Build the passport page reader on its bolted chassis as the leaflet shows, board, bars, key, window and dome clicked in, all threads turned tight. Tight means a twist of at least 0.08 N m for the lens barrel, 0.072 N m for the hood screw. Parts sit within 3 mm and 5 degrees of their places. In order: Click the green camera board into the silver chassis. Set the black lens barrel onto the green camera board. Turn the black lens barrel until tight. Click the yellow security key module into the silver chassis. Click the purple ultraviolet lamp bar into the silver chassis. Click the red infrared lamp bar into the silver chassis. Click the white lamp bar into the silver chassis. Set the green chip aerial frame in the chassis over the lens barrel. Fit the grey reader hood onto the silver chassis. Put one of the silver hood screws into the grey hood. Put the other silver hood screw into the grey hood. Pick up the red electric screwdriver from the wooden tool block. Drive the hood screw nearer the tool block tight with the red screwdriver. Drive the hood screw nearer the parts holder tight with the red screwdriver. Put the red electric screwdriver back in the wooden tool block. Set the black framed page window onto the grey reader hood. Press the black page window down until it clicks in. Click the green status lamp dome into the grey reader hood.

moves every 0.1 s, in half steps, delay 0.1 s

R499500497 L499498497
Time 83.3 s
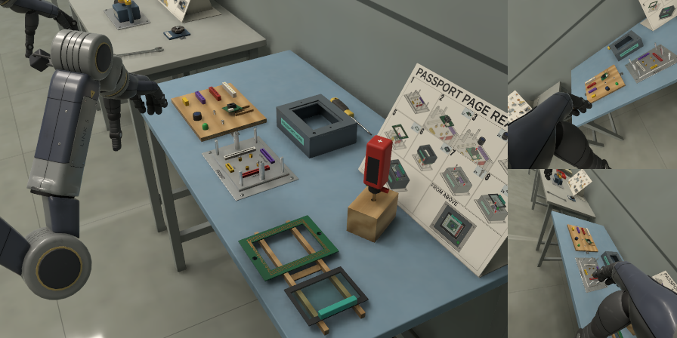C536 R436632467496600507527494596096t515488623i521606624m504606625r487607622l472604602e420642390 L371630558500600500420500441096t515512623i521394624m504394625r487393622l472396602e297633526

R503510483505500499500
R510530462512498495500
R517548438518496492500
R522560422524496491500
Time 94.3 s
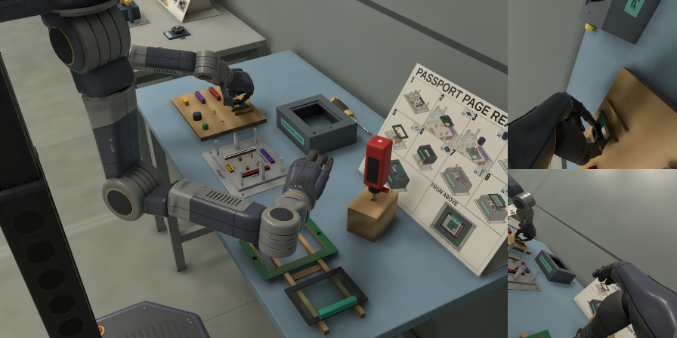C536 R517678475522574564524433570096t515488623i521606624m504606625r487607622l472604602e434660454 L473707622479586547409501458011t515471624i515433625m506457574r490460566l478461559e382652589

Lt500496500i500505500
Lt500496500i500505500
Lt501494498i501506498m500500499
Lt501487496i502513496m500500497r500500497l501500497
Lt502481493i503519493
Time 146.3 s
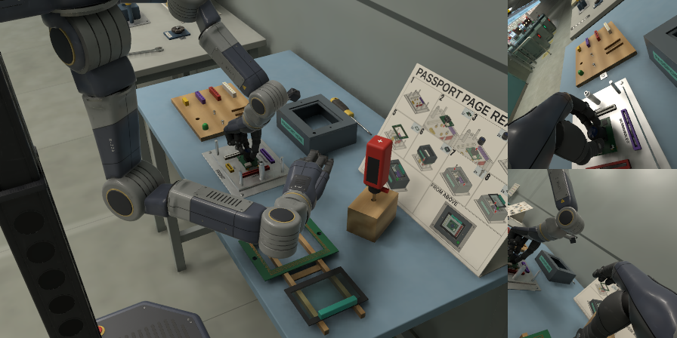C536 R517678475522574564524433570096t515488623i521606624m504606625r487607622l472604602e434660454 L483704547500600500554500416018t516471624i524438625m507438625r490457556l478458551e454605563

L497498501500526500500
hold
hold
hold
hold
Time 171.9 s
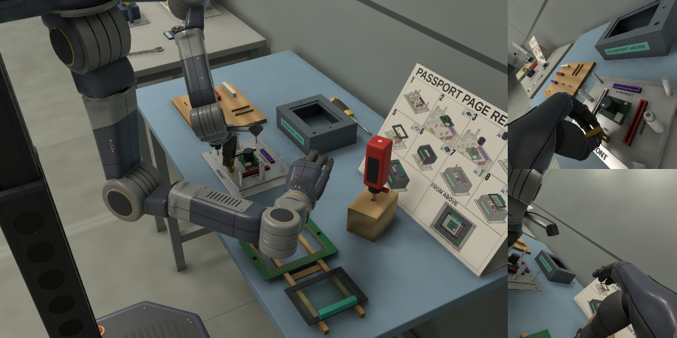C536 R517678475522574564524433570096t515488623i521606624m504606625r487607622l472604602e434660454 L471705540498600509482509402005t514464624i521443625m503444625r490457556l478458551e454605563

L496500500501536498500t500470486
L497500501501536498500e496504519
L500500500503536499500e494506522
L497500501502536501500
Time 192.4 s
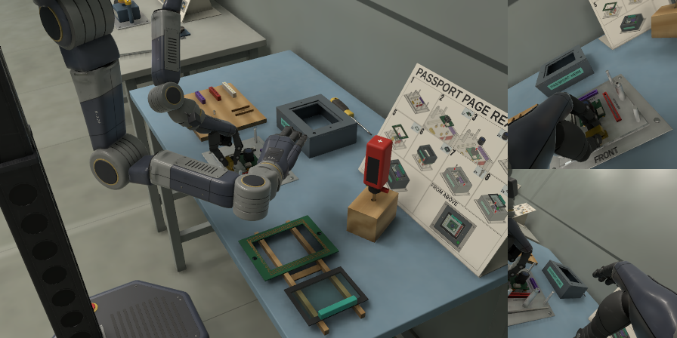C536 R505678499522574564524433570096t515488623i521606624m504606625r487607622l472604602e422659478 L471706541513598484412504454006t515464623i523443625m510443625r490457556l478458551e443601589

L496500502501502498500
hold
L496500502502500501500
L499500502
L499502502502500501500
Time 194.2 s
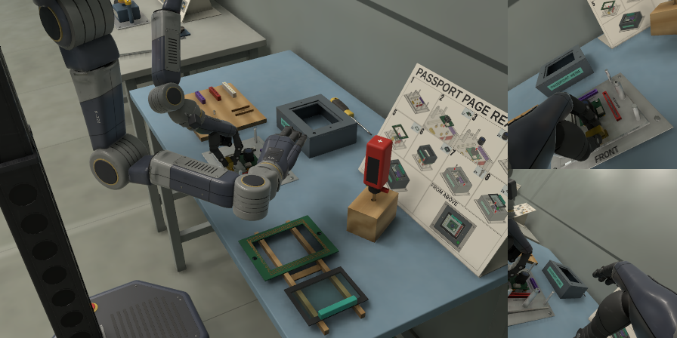C536 R505678499522574564524433570096t515488623i521606624m504606625r487607622l472604602e422659478 L471706541512598486411504454006t515464624i523443625m510443625r490457556l478458551e443601588

L499508502
L499512502
L498516503
L498516503
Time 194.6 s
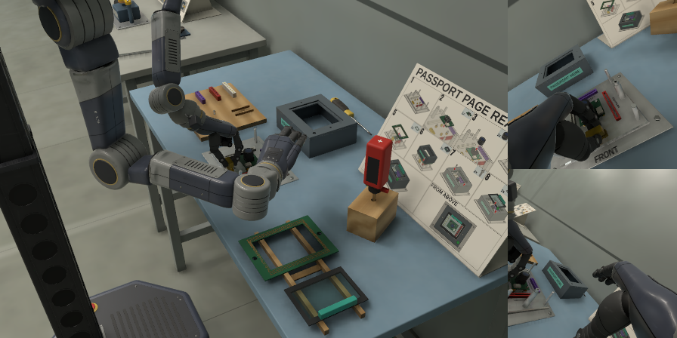C536 R504678499522574564524433570096t515488623i521606624m504606625r487607622l472604602e422659478 L471707541512598487411505454006t515464624i523443625m510443625r490457556l478458551e443602587

L498518503
L499518502
L497520501
L499522502
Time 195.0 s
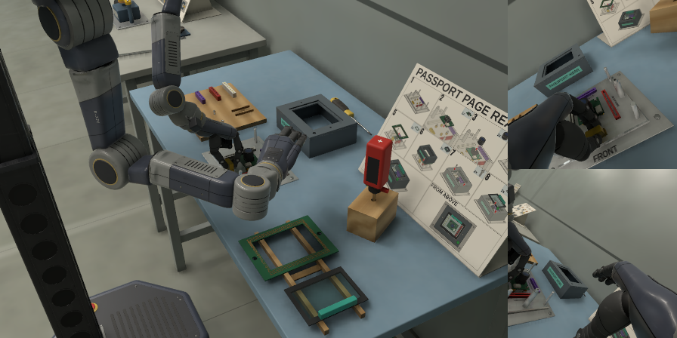C536 R504678499522574564524433570096t515488623i521606624m504606625r487607622l472604602e422659478 L471708541512598487411505454006t515464623i523443625m510443625r490457556l478458551e443602587

L499500502500500500500
hold
hold
hold
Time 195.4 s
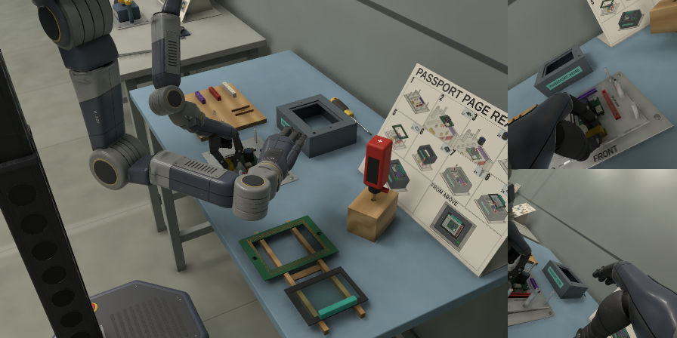C536 R505679499522574564524433570096t515488623i521606624m504606625r487607622l472604602e422659478 L471708541512598487411505454006t515464624i523443625m510443625r490457556l478458551e443602587

hold
hold
L499502502t503474489i498512495m496513494
L499500502t501490497i499505498m498505498
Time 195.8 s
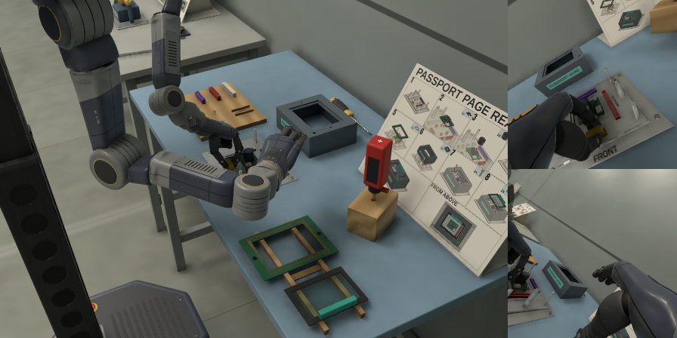C536 R505678499522574564524433570096t515488623i521606624m504606625r487607622l472604602e422659478 L471708541512598487411505454006t515464624i524443625m509443625r490457556l478458551e443602587

Lt500501500i500499500m501500500
Lt500502500i500498500m501498500
L497498501t500502500i500497500m501497500
L497494501500500500500t500503500i500496500m501496500
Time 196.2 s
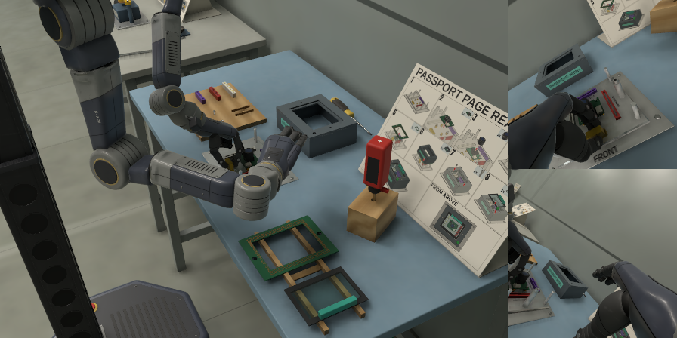C536 R505678499522574564524433570096t515488623i521606624m504606625r487607622l472604602e422659478 L471708541512598487411505454011t515467624i524441625m510441625r490457556l478458551e443602587

L497470501t500505500i500495500m500494500r500501502l500500502
L497444501t500504500m499496500r500502506l500501504
L497434501t500502500m497497500r500501504l501503504
L497438501m497499500r501503504l501502505
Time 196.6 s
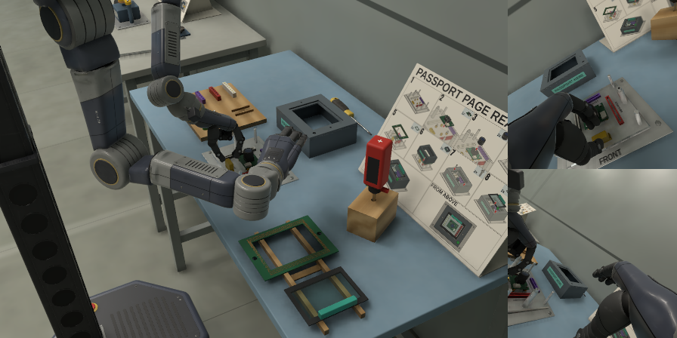C536 R505678499522574564524433570096t515488623i521606624m504606625r487607622l472604602e422659478 L471698541512598487411505454021t515471624i524436625m509435625r490459560l478460555e444595589

L497462501r500502504l500500503
L497486501l500500503
Lr500500502
Lr500499502
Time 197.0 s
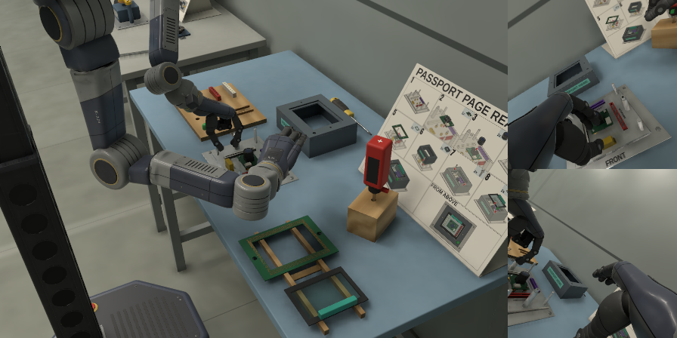C536 R505678499522574564524433570096t515488623i521606624m504606625r487607622l472604602e422659478 L471693541512598487411505454021t515471624i524436625m507435625r490461564l478461559e444591591

Ll501500501 B500499500
B500492500
B500479501
B501465501
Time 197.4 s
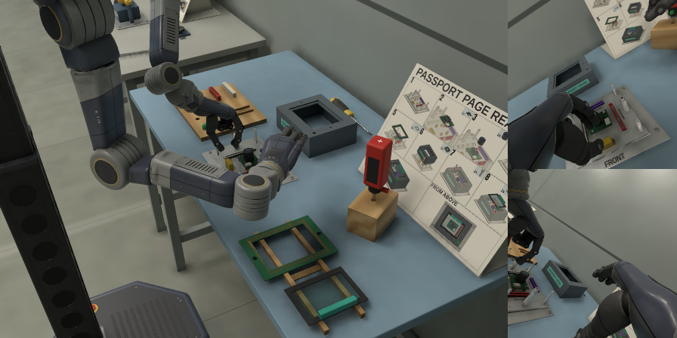C536 R506678497522574563524433570096t515488623i521606624m504606625r487607622l472604602e424659474 L472693539512598486411505454021t515471624i524436625m507435625r490460566l479461560e446591587

B501457501
B500455500
B500460500
B501470501
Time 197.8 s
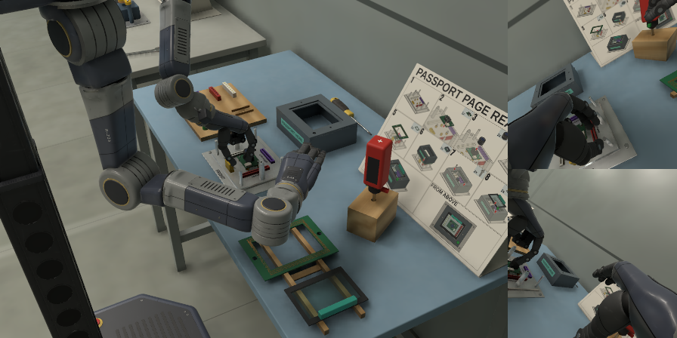C536 R516679478522574564524432570096t515488623i521606624m504606625r487607622l472604602e432659458 L482693520512599488411505454021t515471624i524436625m507435625r490460566l479461560e454591571

B500485501
hold
hold
hold
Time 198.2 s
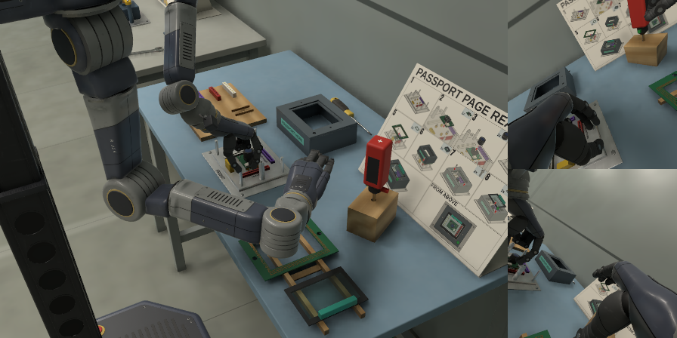C536 R516678477522574564524433570096t515488623i521606624m504606625r487607622l472604602e433660455 L482693519512598487411505454021t515471624i524436625m507435625r490460566l479461560e456591568

hold
hold
hold
hold
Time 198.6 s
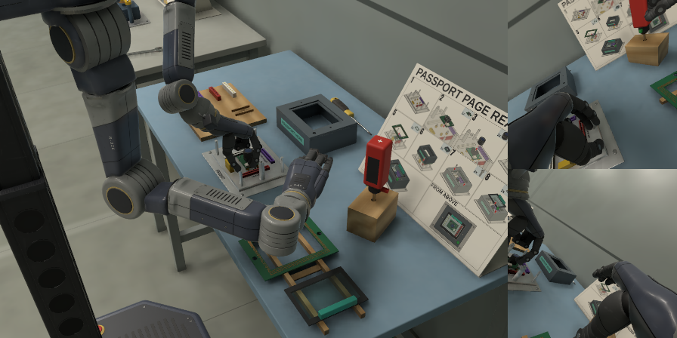C536 R517679476522574564524433570096t515488623i521606624m504606625r487607622l472604602e434659455 L483693517512598487411505454021t515471624i524436625m507435625r490460566l479461560e456591567

hold
hold
hold
Lt500502501i500496501m500502499
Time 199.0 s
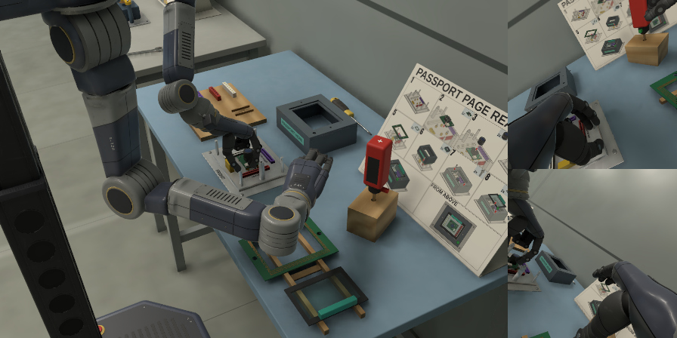C536 R516678477522574564524433570096t515488623i521606624m504606625r487607622l472604602e434659455 L482693518512598487411505454021t515471624i524436625m507435625r490460566l479461560e456591567

Lt500512502i499484503m499511491
Lt500526502i498471502m499521473
R497498501 Lt500533499i494468498m499517463
Lt501528497i495476496m501507464
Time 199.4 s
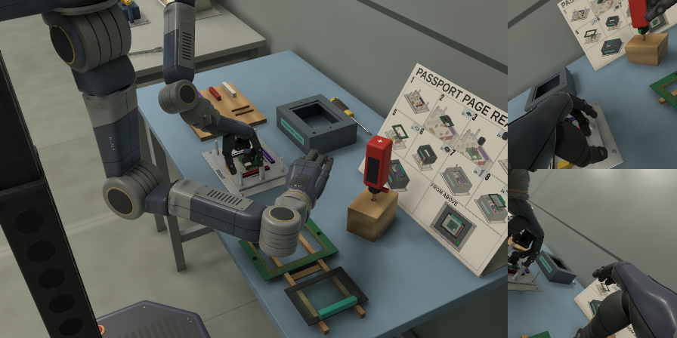C536 R517678476522574564524433570096t515488623i521606624m504606625r487607622l472604602e434659455 L483693518512598487411505454050t515496626i521407627m505455597r490460566l479461560e456591567

Li494488497m501501478
Lt500507498
Lm500501496
hold
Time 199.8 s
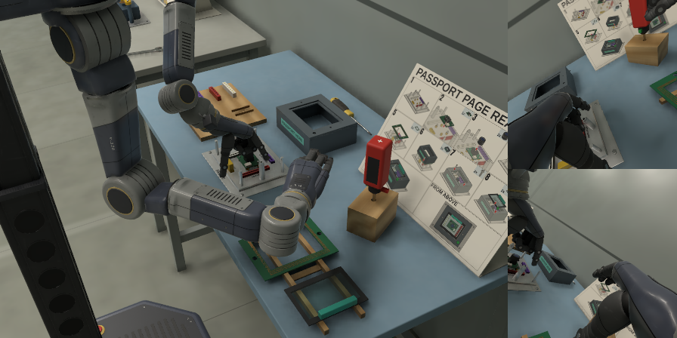C536 R517678476522574564524433570096t515488623i521606624m504606625r487607622l472604602e434659455 L482693518512598487411505454071t515512623i515395624m506457575r490460566l479461560e456591567

Lm500500499
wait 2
L492498514502484501500t500491502i500509502
L487498527505466503500t500490502i500510502
L483500537506454506500t500492501i500508501
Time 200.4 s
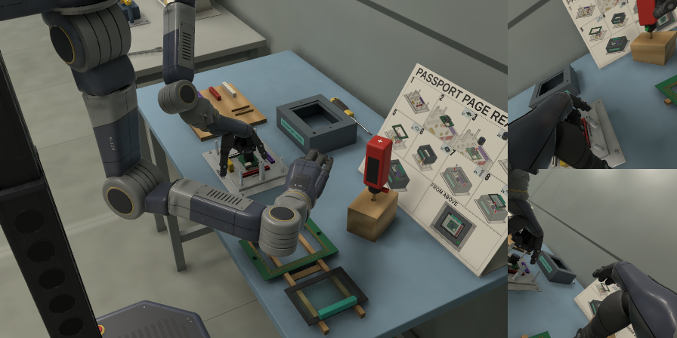C536 R517678476522574564524433570096t515488623i521606624m504606625r487607622l472604602e434659455 L481693521512599490418505444061t515506625i515403626m506457574r490460566l479461560e456592567

L483500546508448507500t500495500i500504500
L484498548508444509500t500497500i500504500
L482498547506442510500t500496500
L482498547506442510500t500492501i500508501m500500499l500500499
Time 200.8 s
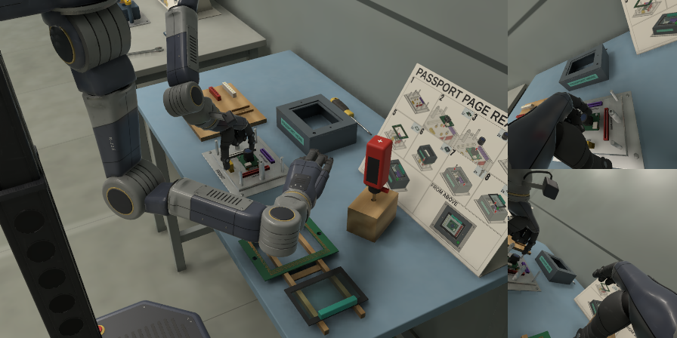C536 R517678476522574564524433570096t515488623i521606624m504606625r487607622l472604602e434659455 L478693531508600499447504415053t515500625i515408626m506457574r490460566l479461560e455596568

L481500549506444510500t500498500i500500499m500500501l500501500
L483500550504444509500t500494500i500506500m500500499r500500499l500500499
L485498549503444511500t500502499i500496499m500500501r500500501l500500501
L484498548500444512500
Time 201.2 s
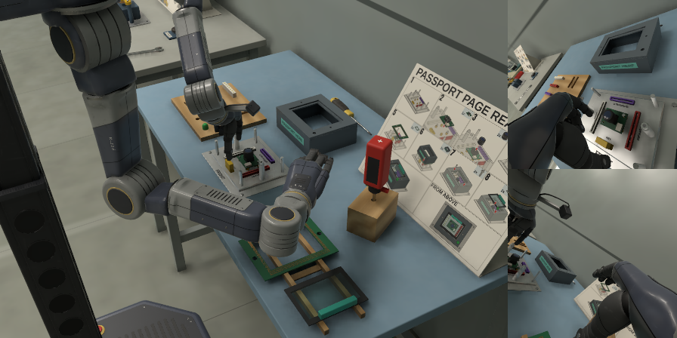C536 R517678476522574564524433570096t515488623i521606624m504606625r487607622l472604602e434659455 L474693541499600504487504401045t515494625i515412626m506457574r490460566l479461559e454599572

L483498550498444511500r500500501
L483500550498444511500
L482500552498444511500
L482498552496444511500
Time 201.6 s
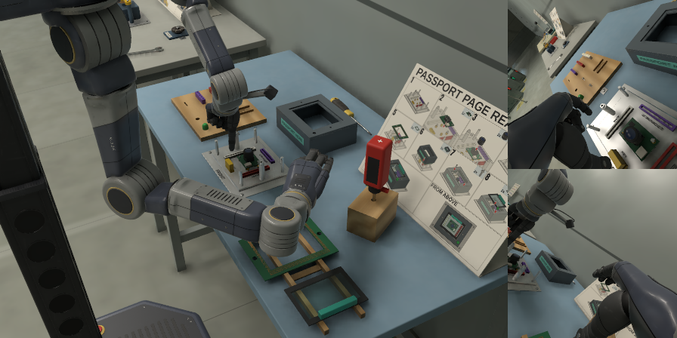C536 R517678476522574564524433570096t515488623i521606624m504606625r487607622l472604602e434659455 L470693552490600500529503404050t515498624i515408625m506457575r490460567l479461560e451602580

L484498551494444510500
L483500553495444509500
L482500552493444508500
L479498552491444508500e464520553
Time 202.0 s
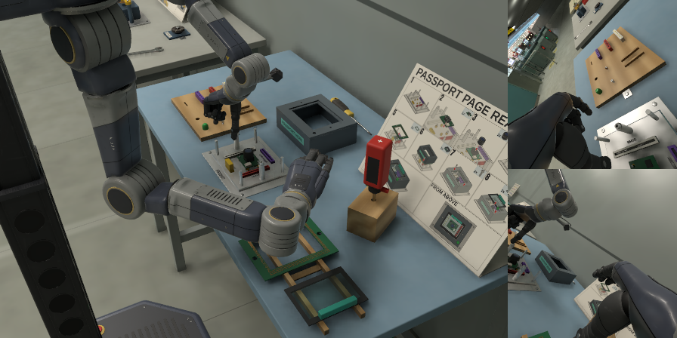C536 R517678476522574564524433570096t515488623i521606624m504606625r487607622l472604602e434659455 L467693563485598490566502425050t515498624i515408625m506457575r490460567l479461560e445604591

L481498553492444507500
L481500553492444507500
L479500552490444506500
L480500551489444503500
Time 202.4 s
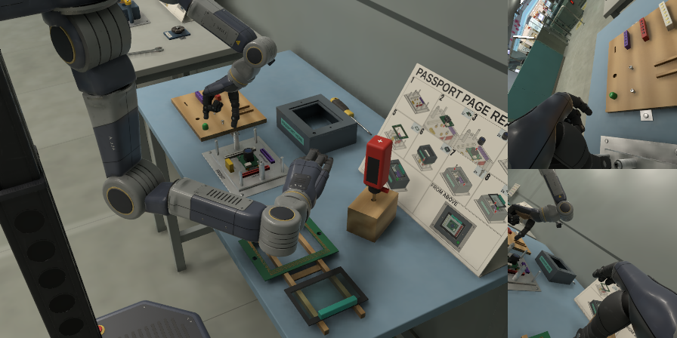C536 R517678476522574564524433570096t515488623i521606624m504606625r487607622l472604602e434660455 L463693574487596477591502459050t515498624i515408625m506457575r490460567l479461560e435608603

L480500551489444503500
L477498551489444503500
L477498551490444501500
L478500550489444498500
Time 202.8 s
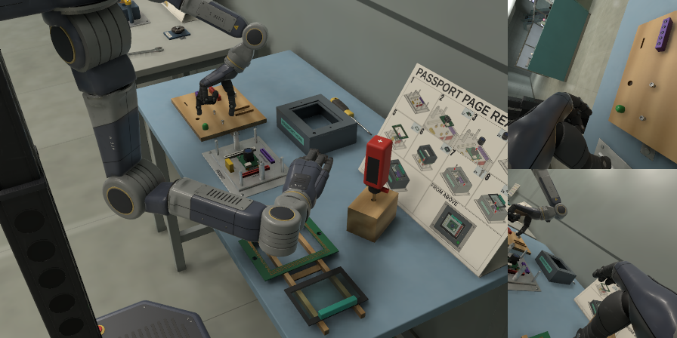C536 R517678476522574564524433570096t515488623i521606624m504606625r487607622l472604602e434660455 L459693584498594466600502501050t515498624i515408625m506457575r490460567l479461560e422610613

L476500549489444498500
L476500549490444497500
L476498549490444494500
L477498547490444494500
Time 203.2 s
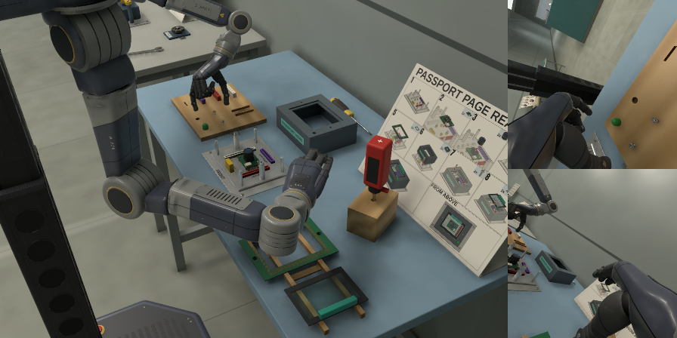C536 R516678476522574564524433570096t515488623i521606624m504606625r487607622l472604602e434660455 L455693595517591462591501542050t515498624i515408625m506457575r490460567l479461560e405613621

L477500547490444494500
L478500545492444493500
L477500544493444492500
L477500544493444492500
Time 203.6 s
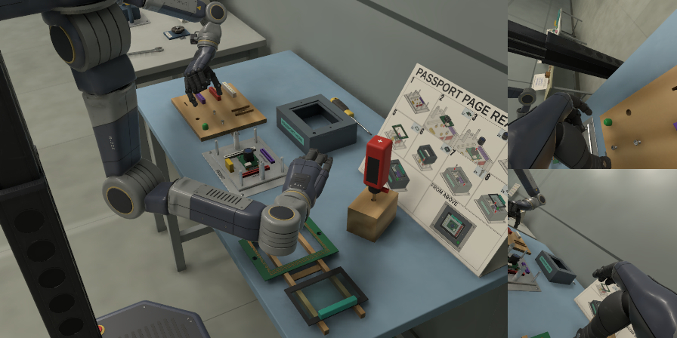C536 R516678476522574564524433570096t515488623i521606624m504606625r487607622l472604602e434660455 L452693606537587468565501576050t515498624i515408625m506457575r490460567l479461560e386616623

L477500544494444490500
L478498543497444489500
L479498544497444489500
L479498544497444489500
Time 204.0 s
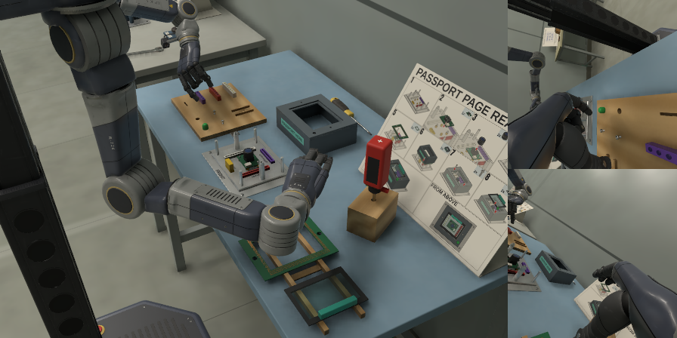C536 R516678476522574564524433570096t515488623i521606624m504606625r487607622l472604602e434659455 L448692616554583484527500596050t515498624i515408625m506457575r490460567l479461560e367620620

L480500542497444489500
L481500540500444488500
L481500540503444488500
L480506539504444489500e439532442
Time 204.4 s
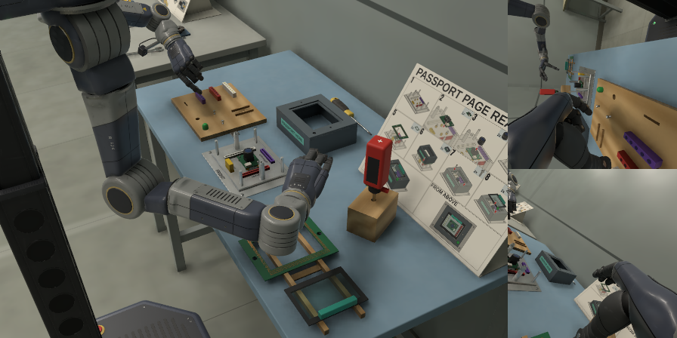C536 R516678477522574564524433570096t515488623i521606624m504606625r487607622l472604602e434659454 L444693627562578509485500599050t515498624i515408625m506457575r490460567l479461560e351625610

L482514538503446490500e452536440
L489530526502462492500
L493542512502480497500
L497530505503490499500
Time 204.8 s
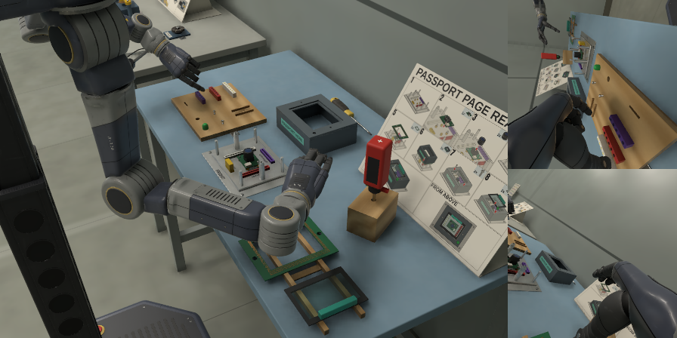C536 R516678476522574564524433570096t515488623i521606624m504606625r487607622l472604602e434660454 L441698634561574529457500590050t515498624i515408625m506457575r490460567l479461560e346632601

hold
L497498498500500500500
L498498496
L499502497
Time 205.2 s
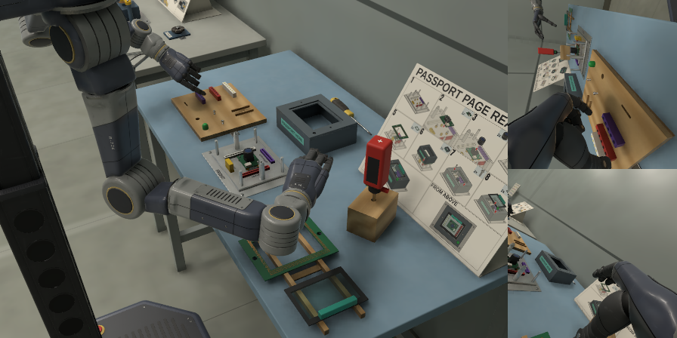C536 R516678476522574564524433570096t515488623i521606624m504606625r487607622l472604602e434660454 L441700634560574530455500589050t515498624i515408625m506457575r490460567l479461560e346633600

L502516497
L502532497
L500536496
L499532497
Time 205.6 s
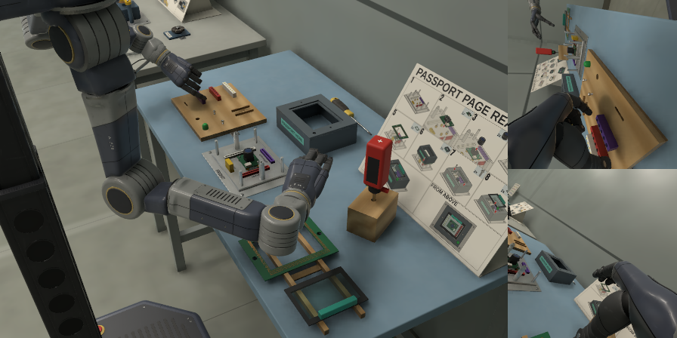C536 R516678477522574564524433570096t515488623i521606624m504606625r487607622l472604602e434660454 L442706634560574530455500590050t515498624i515408625m506457575r490460567l479461560e348635599

L498518499
hold
hold
hold
hold
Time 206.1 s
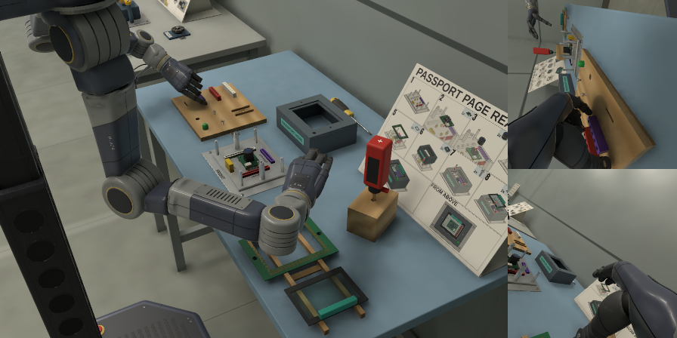C536 R516678476522574564524433570096t515488623i521606624m504606625r487607622l472604602e434660454 L442708634560574530455500590050t515498624i515408625m506457575r490460567l479461560e349636599

hold
L499498497
hold
L499498497
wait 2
Lt500495500i500506500
Lt500487500i500514500
Lt500487500i500514500
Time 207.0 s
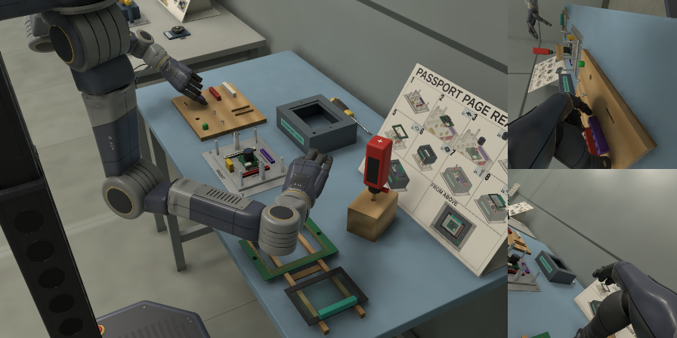C536 R516678476522574564524433570096t515488623i521606624m504606625r487607622l472604602e434660454 L442708633560574530455500590046t515495624i515412625m506457575r490460567l479461560e349636599

Lt500494500i500507500
Lt500490500i501511500m500500498r500500498l500500498
Lt501477497i502523497m500500497r500500497l501500497
Lt502467494i503532493m500500497r500500497
L498490499m500500497r500500497l501499497
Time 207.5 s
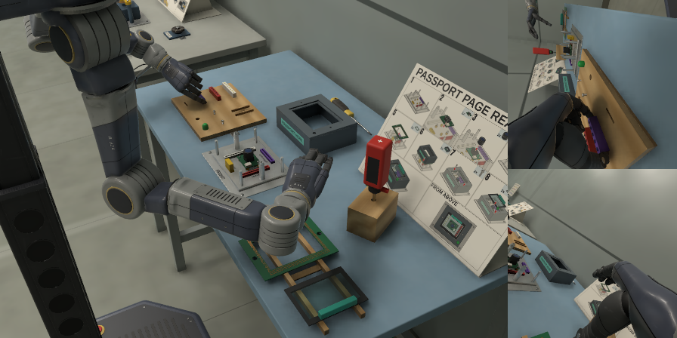C536 R516678476522574564524433570096t515488623i521606624m504606625r487607622l472604602e434660454 L442708633560574530455500590038t515490624i515417625m506456572r490460564l479461558e349636599

L500476496t502467494i503533493m500500497r500500497
L508454482m500500497r500500497l500500498
L521440464m500500497r500500497l500500498
L536452438
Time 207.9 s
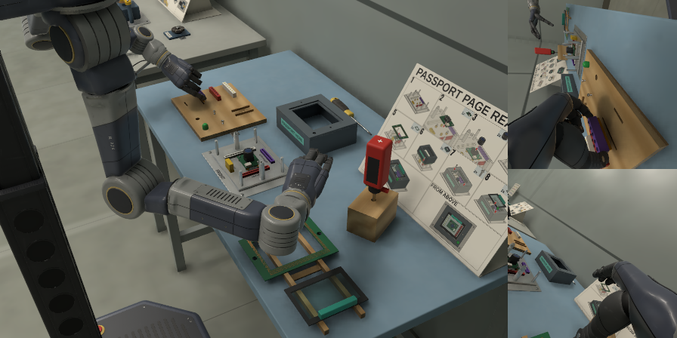C536 R516678477522574564524433570096t515488623i521606624m504606625r487607622l472604602e434660455 L443701631560574530455500589038t515490625i514418625m506456569r490460561l479460555e345633599

L551472416t502466493m500500497r500499497l500499498
L559484407e507506500
L560486405m500500497l500499498e516506505
L558486404m500499498r500499499e524502514
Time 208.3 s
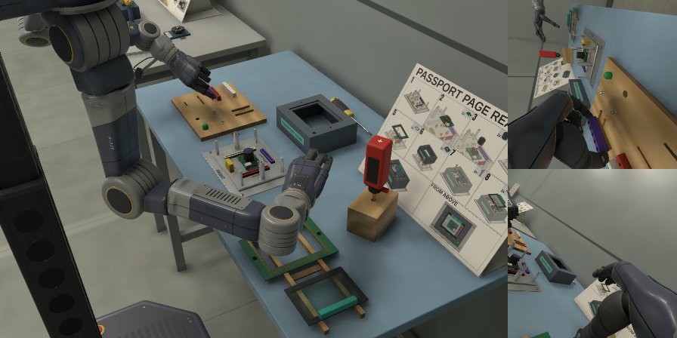C536 R516678476522574564524433570096t515488623i521606624m504606625r487607622l472604602e434659454 L455695614560574530455500589038t515490624i514418625m506456565r490459558l478459553e346633600

L557486406e533500524
L557486406e543500530
L557486406t502467493m500499499r499499499l500499499e551504527
L557486406e557518510
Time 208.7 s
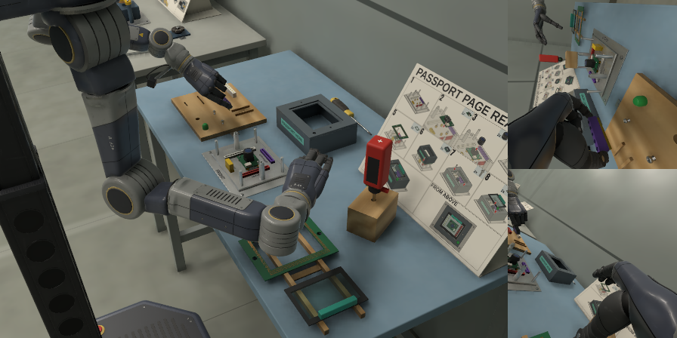C536 R516678476522574564524433570096t515488623i521606624m504606625r487607622l472604602e434660455 L468693593560574530456500590038t515490624i514417625m506455564r490458557l478459551e355633606

L557486406e556544479
L557486406
L554486407
L556488408
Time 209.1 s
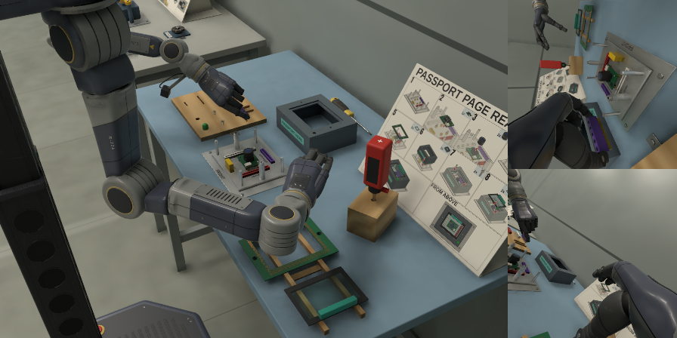C536 R516678476522574564524433570096t515488623i521606624m504606625r487607622l472604602e434659455 L481690573560574530456500590039t515490624i514417625m506455563r490458556l478458551e368645597

L557496410
L548528421e552540433
L536558438e541526450
L520566465e524514470
